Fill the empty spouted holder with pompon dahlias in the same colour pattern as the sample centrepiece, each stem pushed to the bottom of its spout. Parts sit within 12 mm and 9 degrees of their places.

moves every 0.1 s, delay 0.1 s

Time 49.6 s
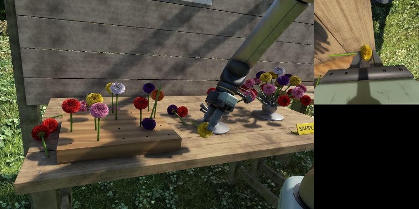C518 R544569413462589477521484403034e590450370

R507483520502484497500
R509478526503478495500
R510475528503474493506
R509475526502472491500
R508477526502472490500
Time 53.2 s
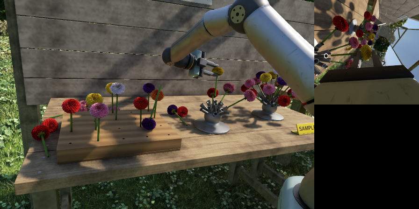C518 R568530487593522528509410544031e556480400

R498511495
R499506497
R500503498e503500502
hold
hold
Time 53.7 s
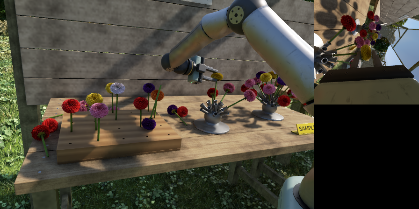C518 R568535485593523528509410544031e555480400

hold
R500499501500500500520
hold
R500500500
hold
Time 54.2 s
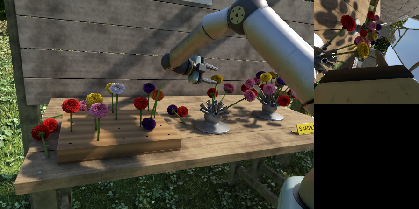C518 R568535485593523528509410544051e555481400

hold
hold
hold
R499500500
R496499499
